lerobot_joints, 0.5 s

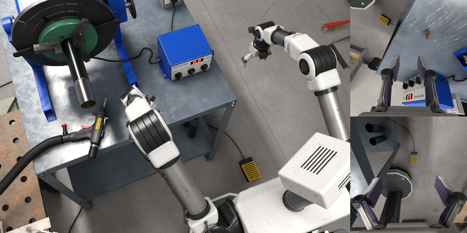R joints 121 0 68 0 -53 0, 680 -248 69, 0 0 -100, 0 -100 0, 96. L joints 138 14 98 17 -38 -82, 587 260 113, 9 -34 -93, 86 50 -10, 36. Torso joints 705. Camera 15 404 1386, 37 -15 -92, -35 -94 1
{"right_j1.pos": 121.1, "right_j2.pos": 0.0, "right_j3.pos": 68.3, "right_j4.pos": 0.0, "right_j5.pos": -52.6, "right_j6.pos": 0.0, "right_grip.pos": 100, "left_j1.pos": 138.1, "left_j2.pos": 13.7, "left_j3.pos": 97.9, "left_j4.pos": 17.2, "left_j5.pos": -38.5, "left_j6.pos": -82.0, "left_grip.pos": 37, "t1.pos": 705.0}

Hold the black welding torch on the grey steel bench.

{"right_j1.pos": 121.1, "right_j2.pos": 0.0, "right_j3.pos": 68.3, "right_j4.pos": 0.0, "right_j5.pos": -52.7, "right_j6.pos": 0.0, "right_grip.pos": 100, "left_j1.pos": 129.6, "left_j2.pos": 17.5, "left_j3.pos": 89.8, "left_j4.pos": 23.4, "left_j5.pos": -44.6, "left_j6.pos": -110.6, "left_grip.pos": 37, "t1.pos": 705.0}
